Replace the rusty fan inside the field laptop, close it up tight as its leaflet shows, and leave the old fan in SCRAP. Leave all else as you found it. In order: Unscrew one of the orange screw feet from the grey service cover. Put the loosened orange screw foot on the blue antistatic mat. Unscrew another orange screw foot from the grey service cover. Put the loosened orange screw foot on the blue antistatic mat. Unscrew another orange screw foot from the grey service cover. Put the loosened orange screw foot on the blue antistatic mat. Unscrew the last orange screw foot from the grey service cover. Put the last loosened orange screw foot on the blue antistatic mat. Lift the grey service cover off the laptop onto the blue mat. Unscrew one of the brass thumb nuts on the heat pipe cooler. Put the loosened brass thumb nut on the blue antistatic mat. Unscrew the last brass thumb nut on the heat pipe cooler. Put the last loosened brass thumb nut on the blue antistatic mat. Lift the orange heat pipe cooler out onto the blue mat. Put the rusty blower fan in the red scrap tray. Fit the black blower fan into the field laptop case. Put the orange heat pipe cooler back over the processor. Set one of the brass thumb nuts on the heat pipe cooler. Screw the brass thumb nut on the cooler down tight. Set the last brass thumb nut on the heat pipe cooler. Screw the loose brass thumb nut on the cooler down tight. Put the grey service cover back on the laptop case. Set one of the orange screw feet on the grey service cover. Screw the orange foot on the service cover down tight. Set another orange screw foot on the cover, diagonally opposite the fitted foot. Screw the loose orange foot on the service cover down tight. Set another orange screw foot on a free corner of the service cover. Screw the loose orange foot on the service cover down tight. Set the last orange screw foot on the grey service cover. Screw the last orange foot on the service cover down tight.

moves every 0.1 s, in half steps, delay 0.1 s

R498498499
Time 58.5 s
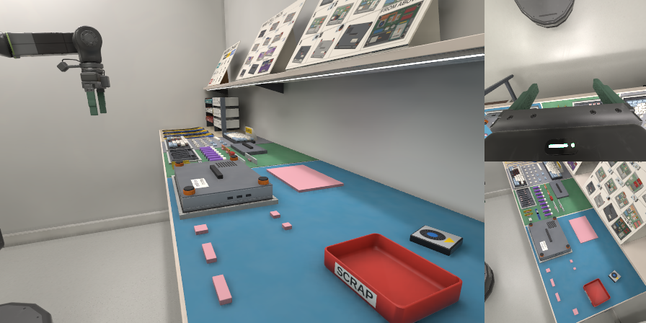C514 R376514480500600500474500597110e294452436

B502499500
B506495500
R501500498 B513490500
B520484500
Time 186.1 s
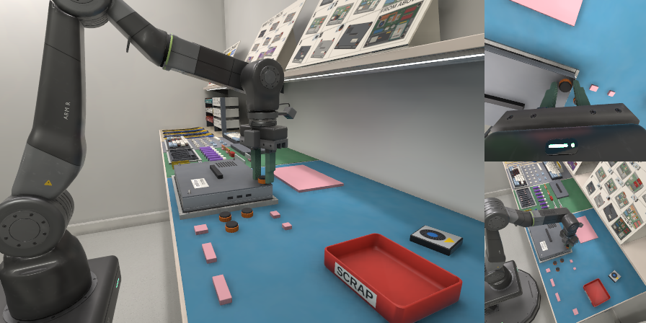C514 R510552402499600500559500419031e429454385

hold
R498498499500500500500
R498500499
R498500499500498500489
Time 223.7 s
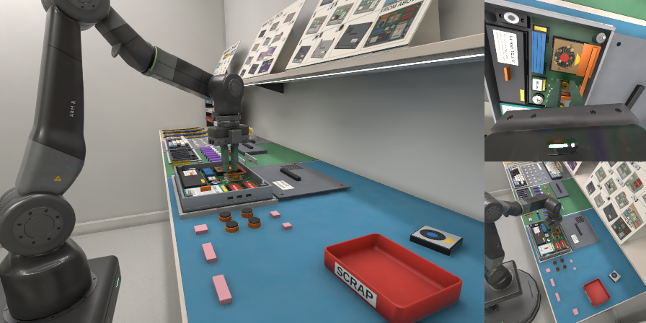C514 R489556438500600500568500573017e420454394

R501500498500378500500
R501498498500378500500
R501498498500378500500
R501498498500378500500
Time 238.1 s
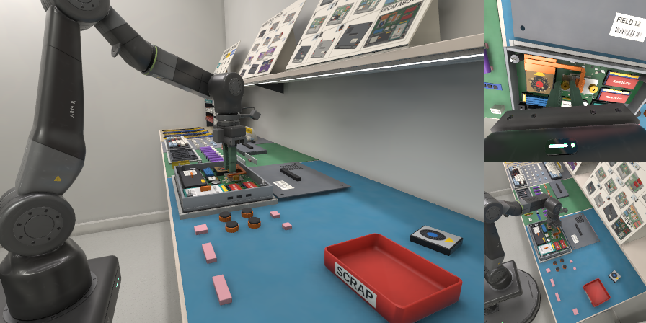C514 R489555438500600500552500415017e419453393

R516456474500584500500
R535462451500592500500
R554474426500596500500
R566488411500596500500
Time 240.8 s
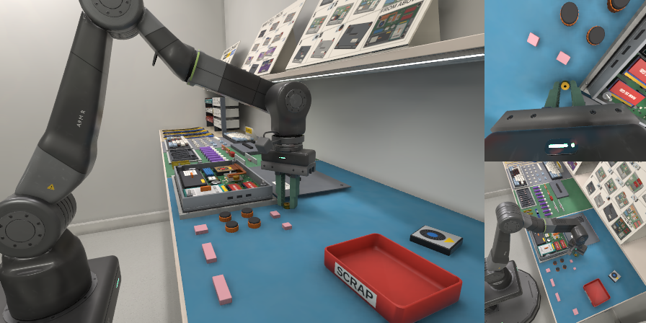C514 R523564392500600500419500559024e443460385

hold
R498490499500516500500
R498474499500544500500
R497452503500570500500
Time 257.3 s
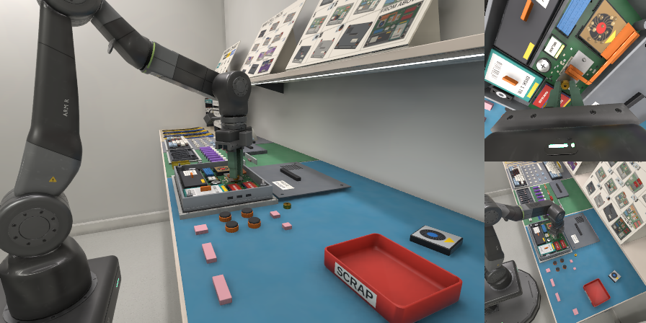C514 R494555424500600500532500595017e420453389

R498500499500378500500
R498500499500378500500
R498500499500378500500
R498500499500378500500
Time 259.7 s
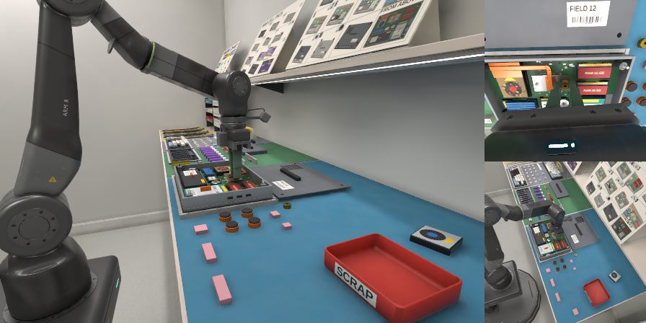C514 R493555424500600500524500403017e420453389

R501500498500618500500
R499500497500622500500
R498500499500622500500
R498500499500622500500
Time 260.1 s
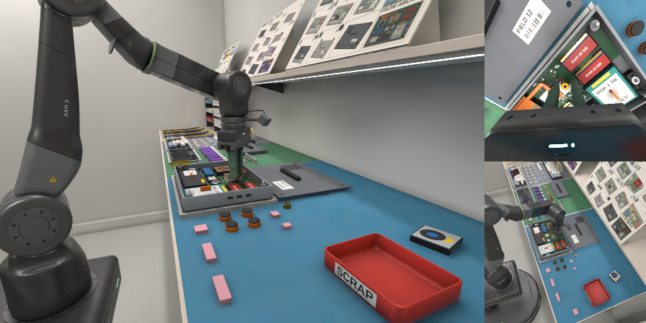C514 R493556424500600500441500419023e420453389

R498500499500622500500
R499500497500622500500
R500500500500622500500
R500500500500622500500
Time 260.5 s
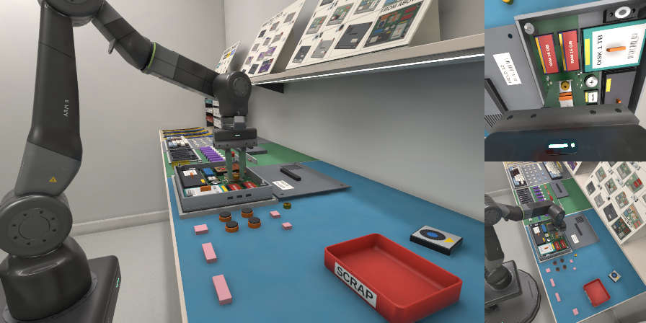C514 R494556424500600500400500496023e420453389

R498500499500622500500
R499498497500622500500
R498498499500622500500
R500500500500622500500
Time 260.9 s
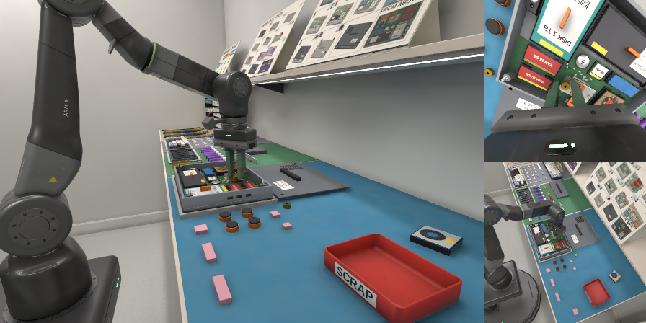C514 R494556424500600500434500576023e420453389

R498500499500622500500
R499498497500622500500
R499498497500622500500
R500498500500622500500
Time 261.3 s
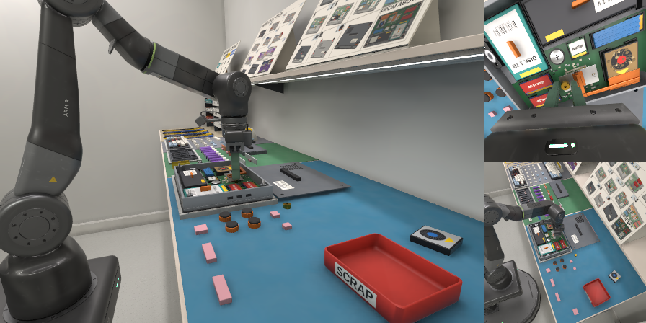C514 R493556424500600500518500598023e420453389

R500500500500622500500
R498500499501622498500
R498500499501622498500
R498498499500622500500
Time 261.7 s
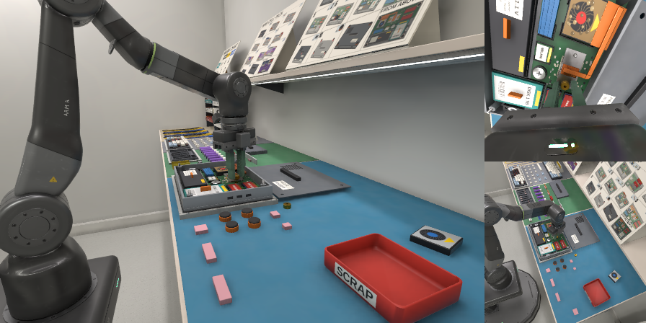C514 R493556424501600500588500547023e420453389

R499498497502622501500
R501498498500622500500
R498498499500622500500
R498500499500614500500
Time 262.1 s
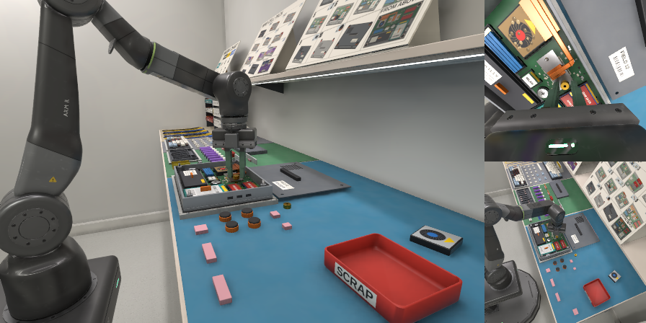C514 R494556424500600500592500461023e420453389

R498500499501572498500
R500500500500526500500
R500498500500504500500
hold
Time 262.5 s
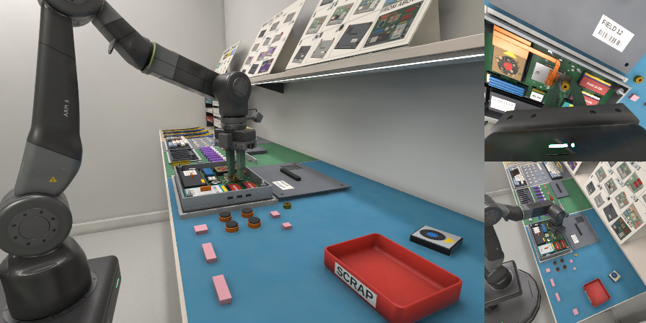C514 R494556424500600500575500434023e420453389

hold
R498500499500492500490
R498500499500480500500
R498498499500442500500
R499498497500402500500
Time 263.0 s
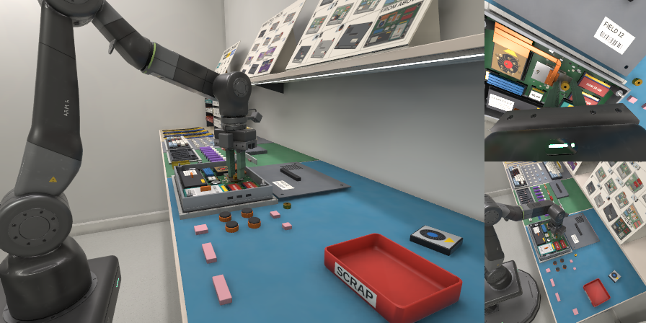C514 R494556424500600500582500443017e420453389

R499498497500382500500
R499498497500378500500
R499498497500378500500
R501498498500378500500
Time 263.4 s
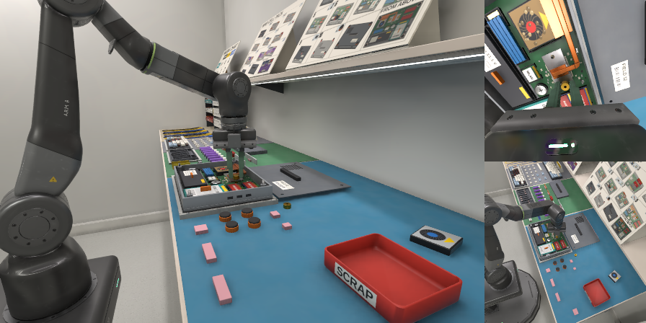C514 R493556424500600500597500524017e420453389

R501498498500378500500
R501498498500378500500
R501498498500378500500
R501498498500378500500
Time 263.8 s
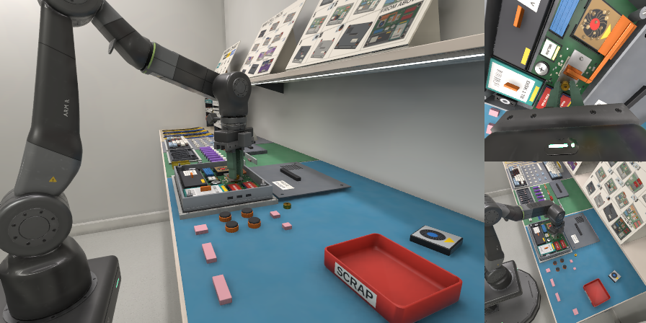C514 R493556424500600500542500591017e420453389

R501498498501378498500
R501498498501378498500
R501498498500378500500
R500498500498378499500
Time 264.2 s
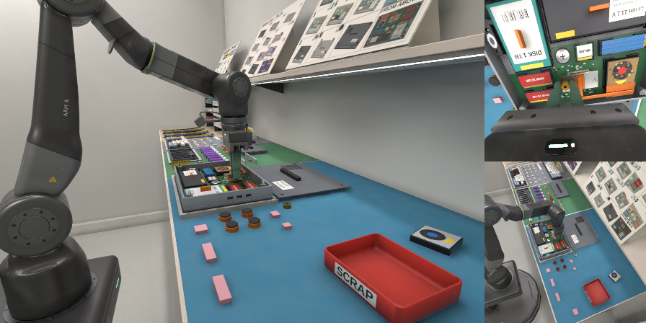C514 R493556424500600500455500590017e420453389

R500498500501378498500
R500498500501378498500
R500498500500378500500
R500498500500378500500
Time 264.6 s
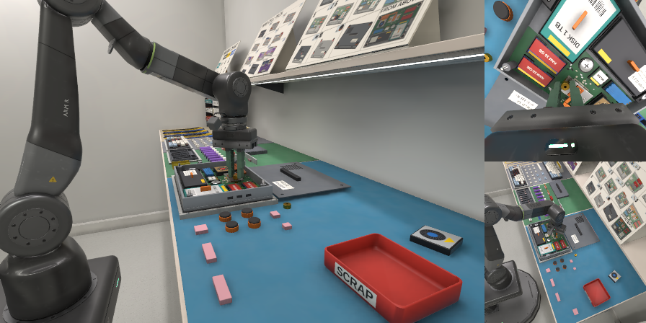C514 R493556424500600500402500521017e420453389

R500498500500378500500
R500498500500378500500
R500498500500378500500
R500498500500378500500
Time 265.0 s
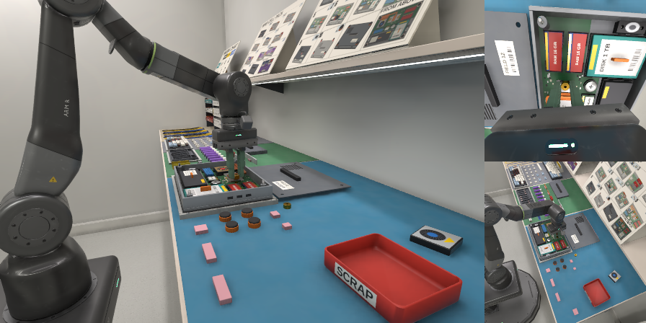C514 R494556424500600500422500437017e420453389

R498498499500378500500
R498498499502378501500
R498498499502378501500
R498498499500386500500
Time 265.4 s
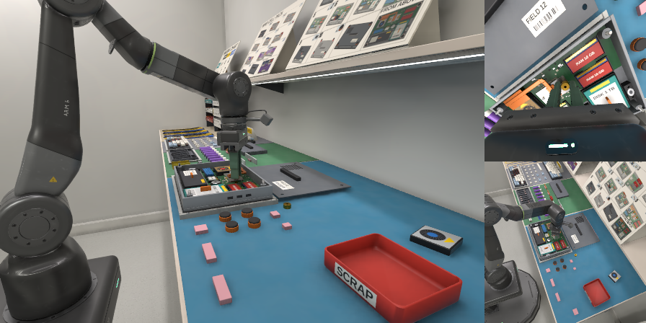C514 R494556424500600500501500400017e420453389

R498498499501426498500
hold
R498498499500496500500
hold
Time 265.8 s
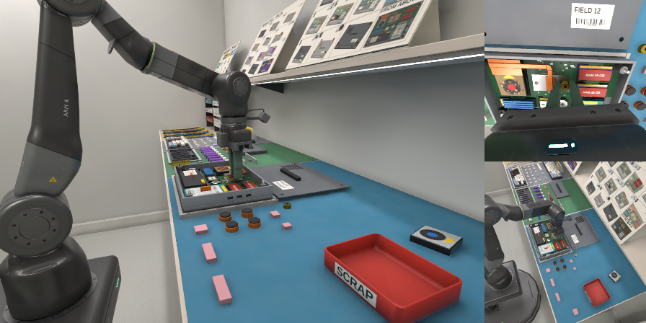C514 R494556424500600500543500410017e420453389

R498498499500500500510
R499498497500506500506
R499498497500518500500
R498498499500558500500
R498498499500598500500
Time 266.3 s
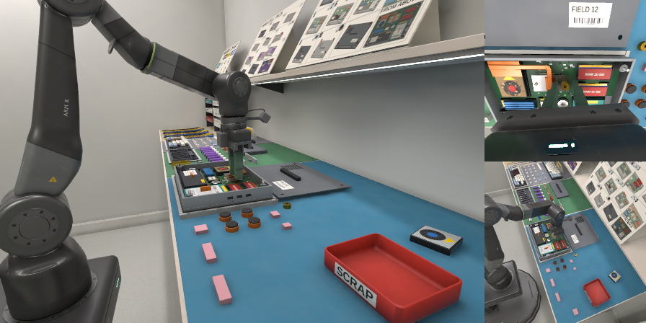C514 R494556424500600500533500406027e420453389

R500498500500618500500
R500500500500622500500
R498500499500622500500
R499500497500622500500
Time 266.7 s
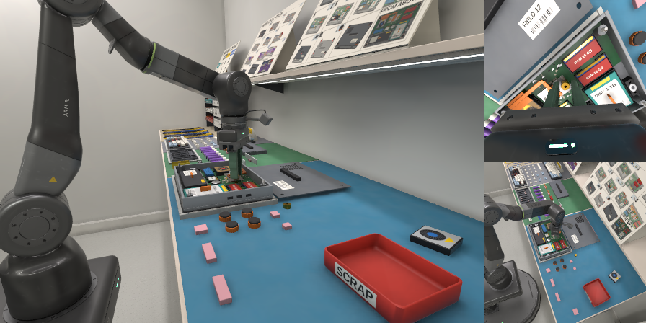C514 R494556424500600500451500413023e420453389

R499498497500622500500
R500500500500622500500
R500500500500622500500
R498500499500622500500
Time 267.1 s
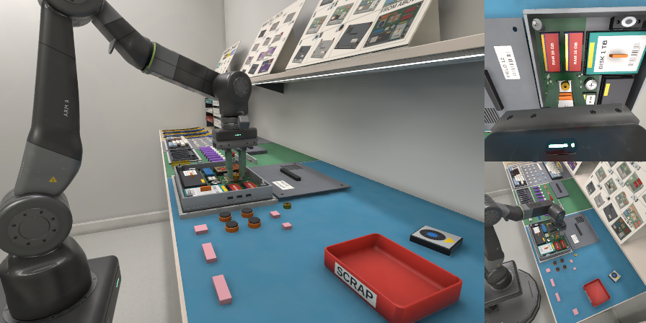C514 R494556424500600500401500484023e420453389

R498498499500622500500
R498498499500622500500
R500498500500622500500
R499498497500622500500
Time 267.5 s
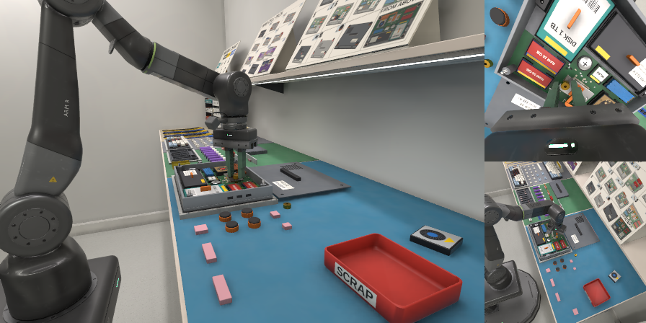C514 R493556424500600500426500567023e420453389

R499500497500622500500
R498500499500622500500
R500500500500622500500
R500498500500622500500
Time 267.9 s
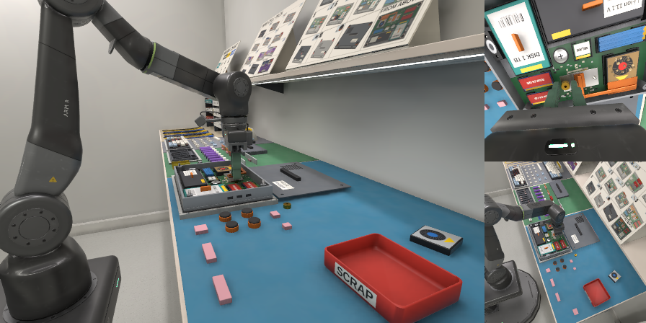C514 R493556424500600500506500600023e420453389

R498498499500622500500
R498498499500622500500
R498500499500622500500
R499500497500614500500
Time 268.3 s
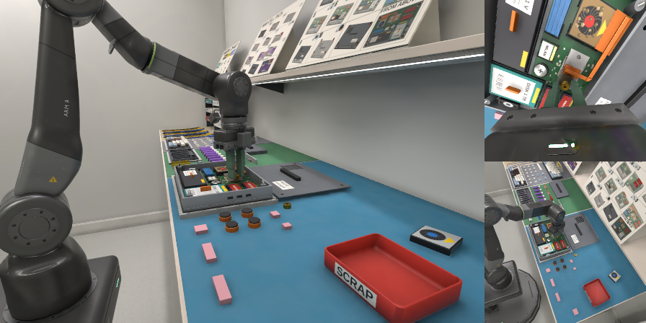C514 R493556424500600500582500557023e420453389

R499498497500572500500
hold
R500498500500504500500
hold
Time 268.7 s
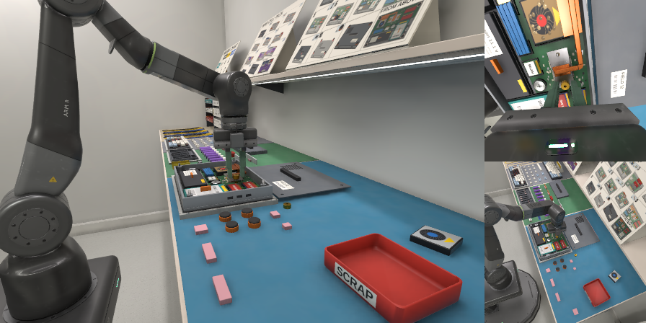C514 R493556424500600500598500518023e420453389

hold
R498500499501494498489
R498500499501480498500
R498498499500442500500
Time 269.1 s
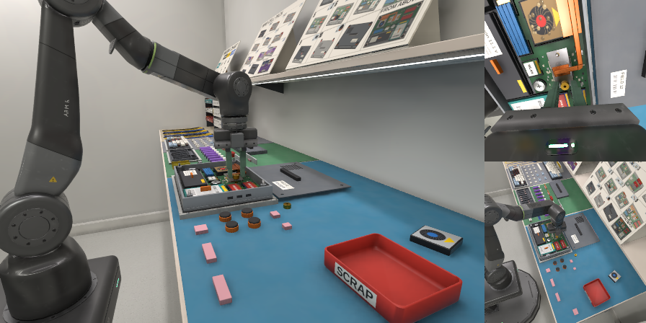C514 R494556424500600500598500521023e420453389

R498498499500402500500
R500498500500382500500
R500498500500378500500
R500498500500378500500
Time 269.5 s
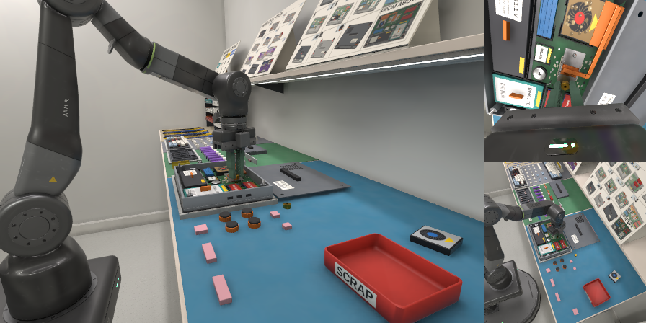C514 R493556424500600500561500579017e420453389

R500498500500378500500
R500500500500378500500
R500500500500378500500
R500500500500378500500
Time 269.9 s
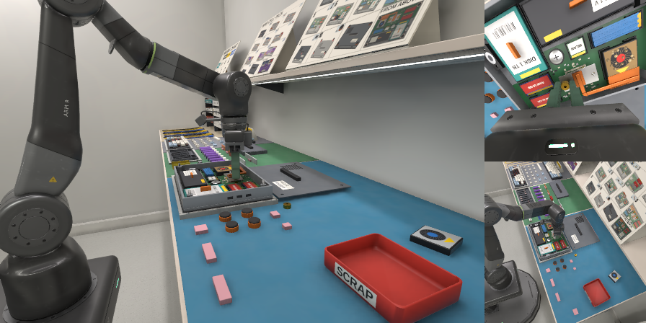C514 R493556424500600500476500597017e420453389

R500500500500378500500
R500500500501378498500
R500500500501378498500
R500500500500378500500
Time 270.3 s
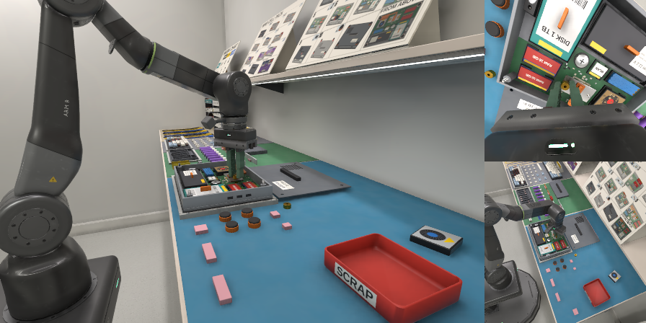C514 R493556424500600500409500542017e420453389

R500500500500378500500
R500500500500378500500
R500500500500378500500
R500500500500378500500
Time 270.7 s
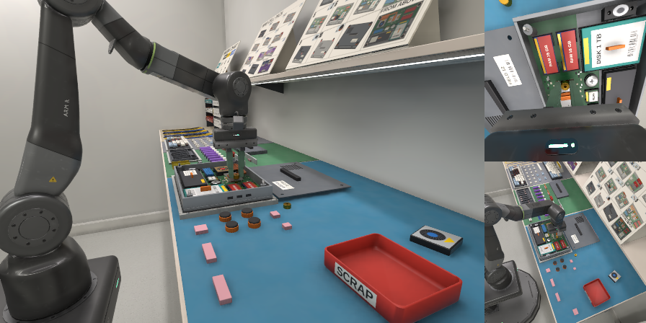C514 R493556424500600500410500456017e420453389

R500500500500378500500
R500498500500378500500
R498496499500378500500
R498496499502378501500
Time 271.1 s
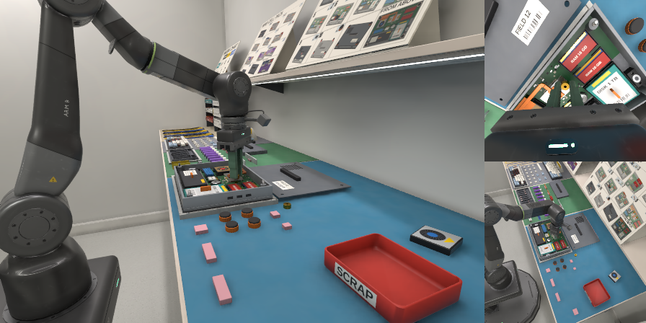C514 R494556424500600499479499402017e420453389

R499496497502386501500
R501496498500428500500
R498498499500472500500
hold
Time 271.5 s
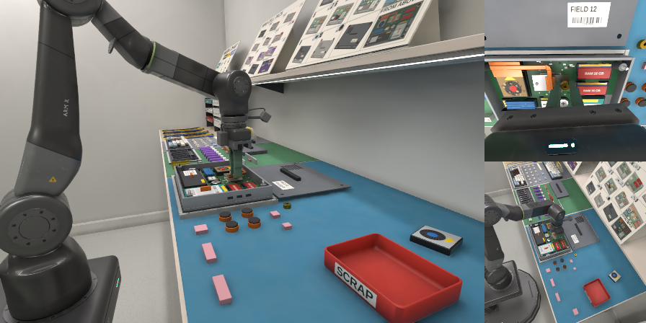C514 R494555424500600500543500410017e420453389

hold
R501482498501518498500
R502466494501538498500
R514456478500548500500
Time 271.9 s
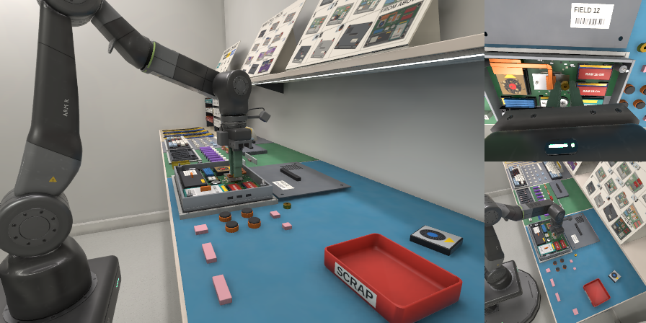C514 R494553424501600500535500407017e418452387

R532460458499552502500
R551472435500554500500
R563488418500554500500
R571496409500554500500
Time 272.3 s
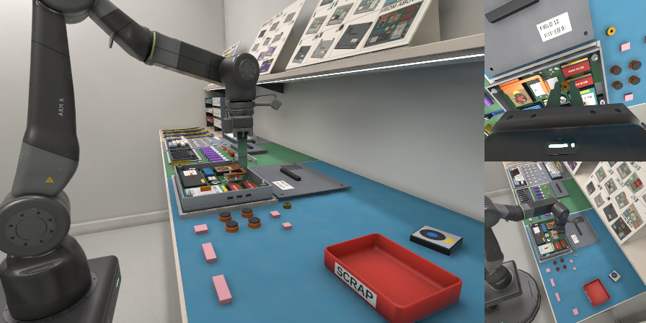C514 R502546413500600501498501400017e422452385

R573500407498554499500
R573500409498554499500
R567506414498554499500
R556524427498554499500
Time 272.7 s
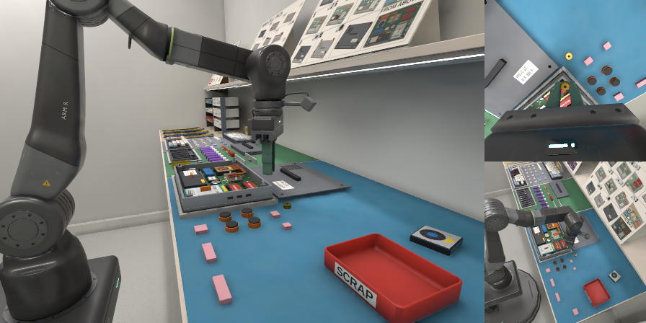C514 R517546394500600500458500409017e433456382

R544542441499554497500
R528554463501554498500
R516556480500554500500
R505550491500554500500
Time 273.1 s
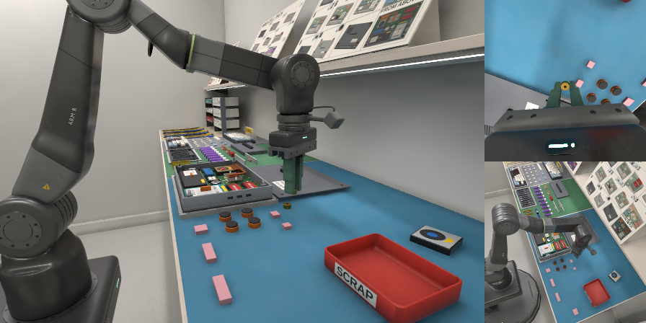C514 R526555383500600501426500433017e442459381

R501540496498550499500
R498526499500532500500
R497516501
hold
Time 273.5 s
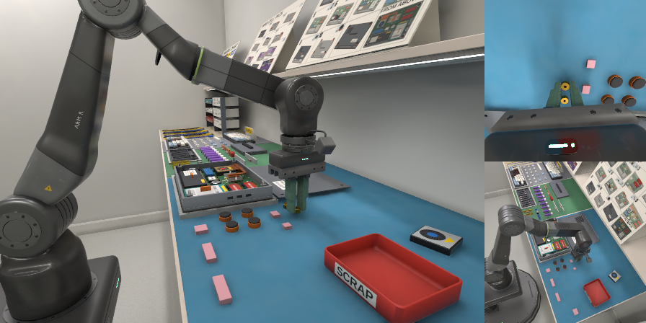C514 R527563383500600500410500457017e445461381

hold
hold
R500500500499500497512
hold
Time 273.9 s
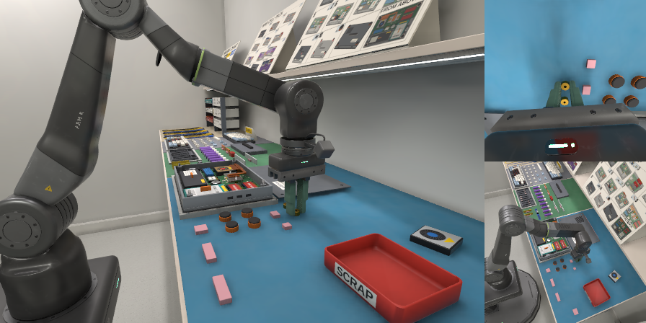C514 R527564383500600500410500457017e445461381

R498498499500500500500
hold
hold
hold
R497490501500506500500
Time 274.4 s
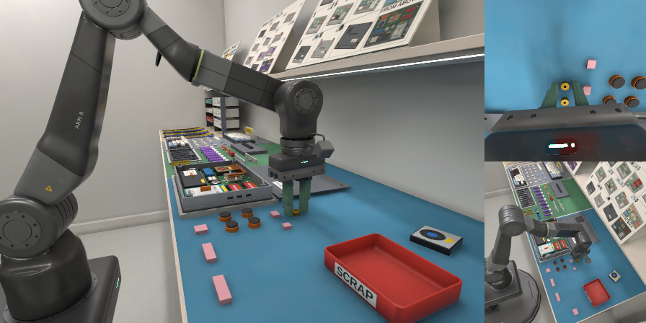C514 R527564382500600500410500457029e445461381

R497476501500514500500
R496456505500528500500
R490440509500546500500
R477434528500558500500
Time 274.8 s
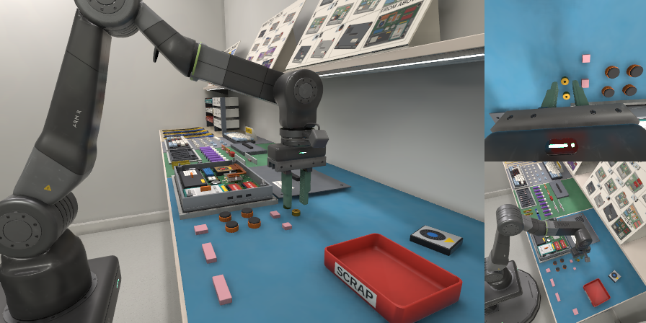C514 R526556384500600500403500477029e441459381

R460440554500562500500
R445458576500562500500
R437480588500564500500
R434496591500564500500
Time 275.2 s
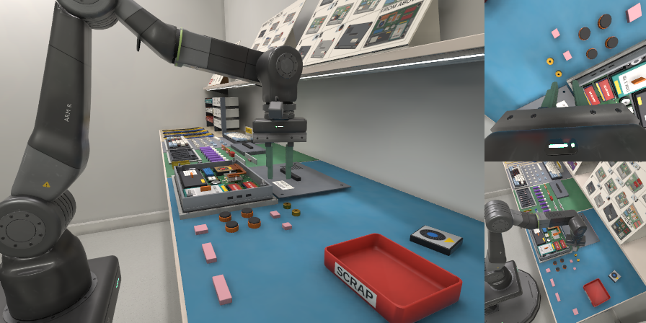C514 R516547398500600500403500522029e430455383

R431500592500562500500
R432500590502562501500
R435498587502562501500
R442502579502562501500
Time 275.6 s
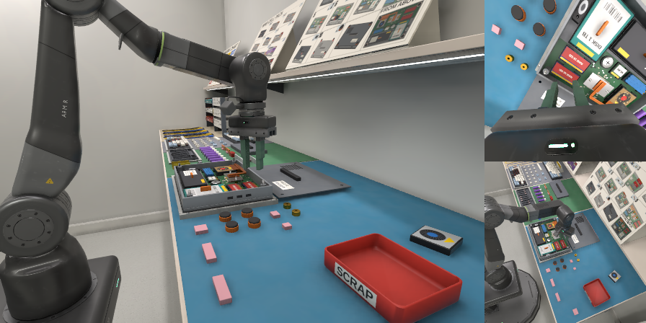C514 R502547417500600500422501563029e422453387

R447508570502564501500
R459518555502564501500
R471530540500562500500
R483536524500548500500
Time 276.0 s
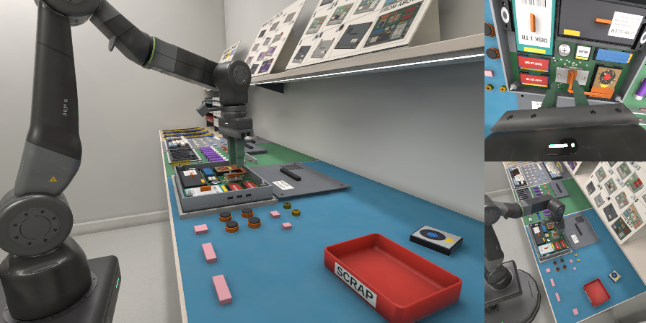C514 R493551430500600499459501591029e419453390

R493534508502524501500
R498528499
R499518497
R498510499
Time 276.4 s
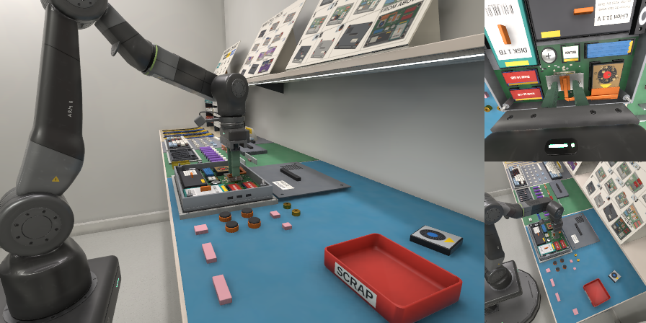C514 R492557431500600500469500595029e421453392

hold
hold
R499500497500500500481
hold
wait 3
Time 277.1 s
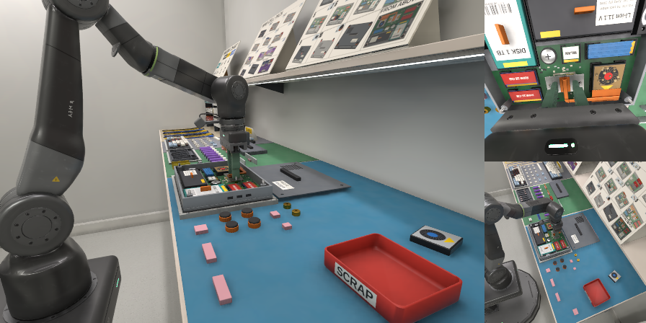C514 R492557431500600500469500595020e421454392

R500500500
R500496500
R500482500
R499462497
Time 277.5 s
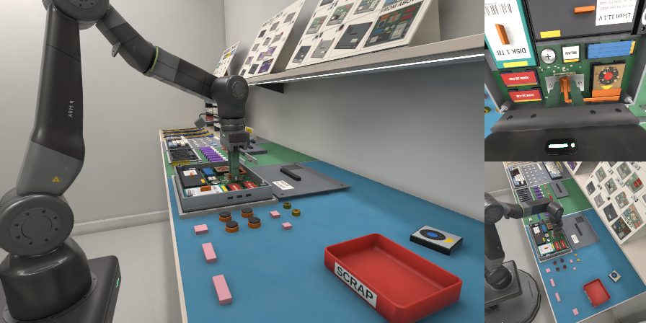C514 R492557431500600500469500595019e421453392

R498444489
R499436472
R498454434
R498480397
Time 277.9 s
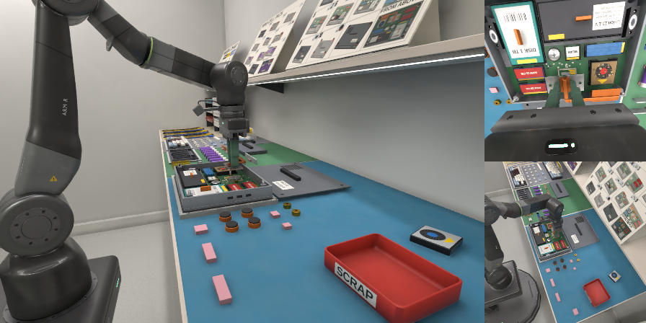C514 R492546427500600500469500595019e415451386

R499498377
R500502375
R500504375
R500504375
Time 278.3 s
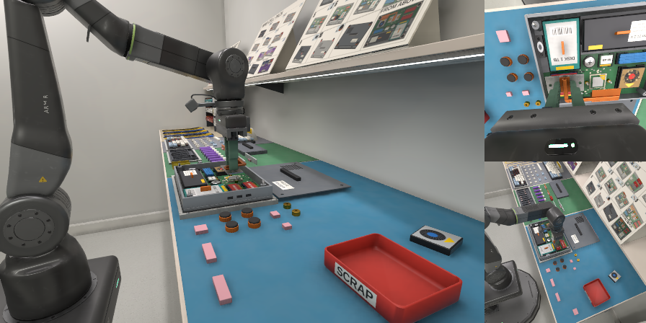C514 R492545402500600501469499595019e410449377

R498504374
R498502374
R500502375
R500504375
